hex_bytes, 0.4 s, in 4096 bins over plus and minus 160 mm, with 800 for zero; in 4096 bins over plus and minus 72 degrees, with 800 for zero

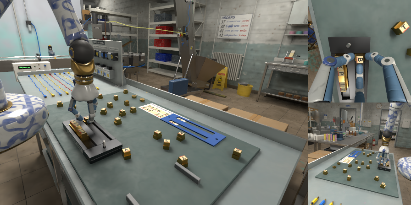R -248 294 580, -8 99 12, 98 5 21, 29, tips 0 -23 147, 20 12 147, -18 11 146. Base. Camera 346, 2 35 94, 100 -4 0

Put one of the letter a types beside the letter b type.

7858646867FB7F9775C9E800800800800800800800800800800800800
